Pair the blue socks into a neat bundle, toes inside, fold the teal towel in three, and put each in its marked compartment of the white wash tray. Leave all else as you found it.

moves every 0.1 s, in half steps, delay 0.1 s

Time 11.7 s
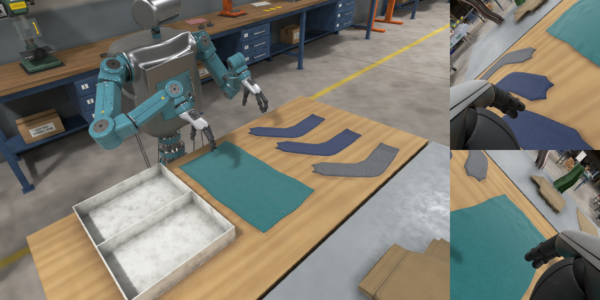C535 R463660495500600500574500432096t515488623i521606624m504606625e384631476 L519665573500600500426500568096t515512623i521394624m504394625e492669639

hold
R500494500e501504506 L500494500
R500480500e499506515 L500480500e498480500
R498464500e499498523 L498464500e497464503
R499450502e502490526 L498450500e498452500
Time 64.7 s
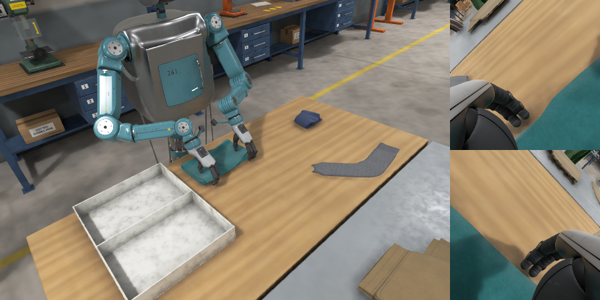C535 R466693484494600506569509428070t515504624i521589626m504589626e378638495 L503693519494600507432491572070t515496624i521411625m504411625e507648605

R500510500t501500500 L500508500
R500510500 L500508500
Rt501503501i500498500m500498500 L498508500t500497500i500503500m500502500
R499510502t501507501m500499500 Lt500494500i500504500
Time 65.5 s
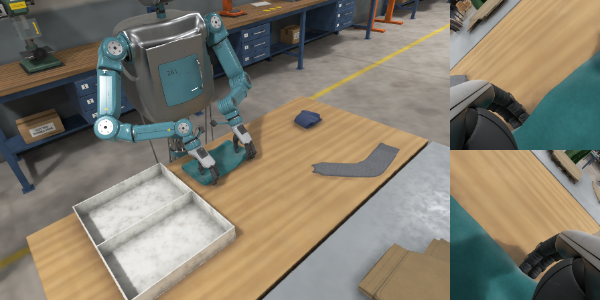C535 R465694485494600506569509428049t515517624i521578625m504583625e378638496 L502694519494600506432491572045t515482624i521424625m504419625e506648605

R494508501t503529492m500486498 L497508505t502483496i500510498m500509499
R494508501t501513497i500490498m500489499 L499508504t501497500i500501500m500504500
R495506503t500503501i500495500 L499506504t500509503i500494502m500499502
R493506504t500497502i500498501m500499501 L497506505t499516504i500490502m500496502
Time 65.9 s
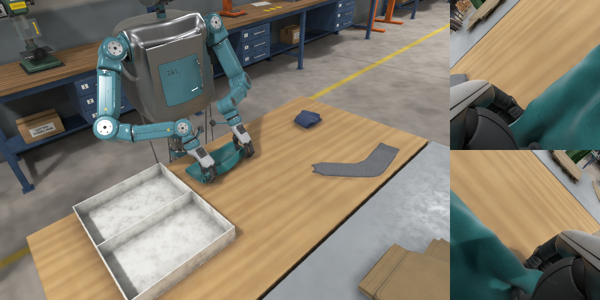C535 R465694486494600506569508428012t517540620i520566623m504569623e377638496 L501694520494600506432491572020t516465621i521434624m504428624e506649606

R493508506t499489503i500503501m500502501 L496508507i501494501m500499501
R491508506t499482504i501507502m500505502 L494508508t499515503
R491508506t499484503i501504501m500502501 L494510510t500507502i500503500m500503500
R491510506t499485503 L494510510t500499501i500502500m500501500
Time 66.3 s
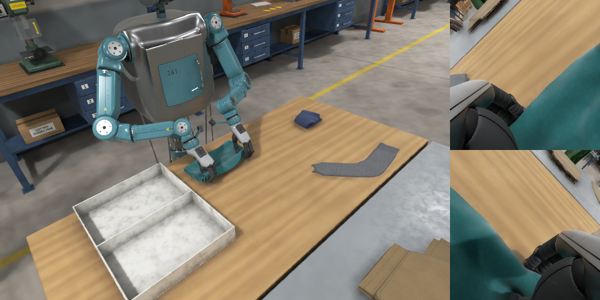C535 R464694486494600506569508428024t516532622i521571625m504571625e376638496 L500694521494600506432491572034t515476624i521426625m504426625e506649606

R491510506t499493502i500497500m500498500 L494510510t501488498i499507499m500503499
R489510507t500500501m500499500 L494510510t502476493i499515497m500508498
R489512507t501511498i499491498m500497499 L496510507t504467486i499523493m501512496
R491512506t502523492i499483494m501492497 L498508507t505468485i500521492m501512496
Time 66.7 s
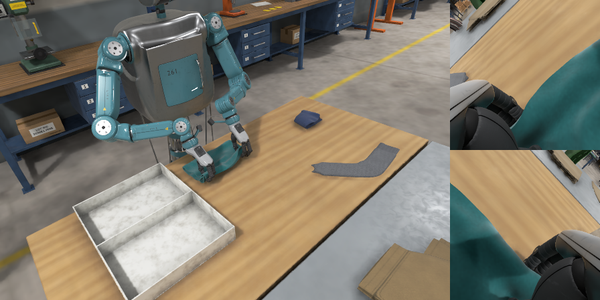C535 R463694487494600506569508428024t515531623i521569625m504570625e376638496 L499694522494600506432491572015t515464622i520436624m504432624e505649607

R493510504t504533485i499476491m501487496 Lt504472487i500518493m500511497
R494508501t504530486 L499508504t504473487i499519493
R495508503i500482493m500492498 L498508507t504472486m500511497
R493508506t504526487i500480492m500492498 L496508507t504471485i499522492m501512496
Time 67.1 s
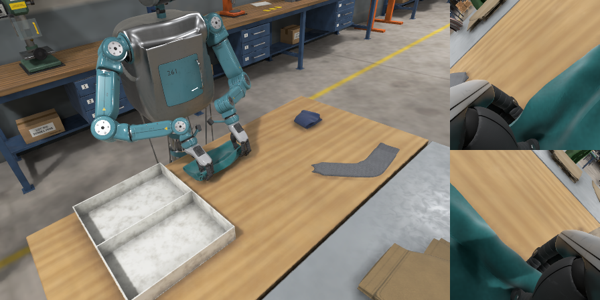C535 R462694488494600506569508428006t516541620i521561623m505563623e375639497 L498694523494600506432491572008t515460621i521437624m504435624e505649608

R491510506t504527486i499478491m500490497 L496510509i500523491
R491510506t504527486 L494510510t505470484m500513495
R491510506t503528485i497477490m500489496 L494510510i497523490m500513495
R491510506i499476490 L494510508
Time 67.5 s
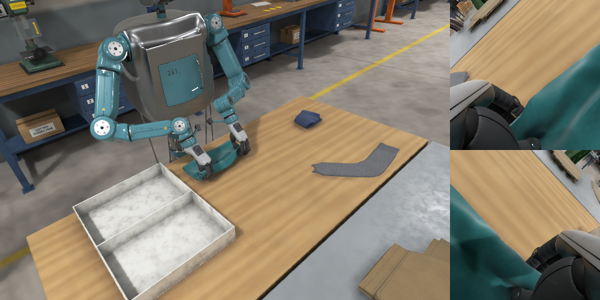C535 R461694489495600506569508428005t516542621i520562624m505562623e374639497 L498694524494600506431492572007t517459622i524438624m504436624e505650609

L496510507
hold
hold
hold
R491476506t505528485 L496478509
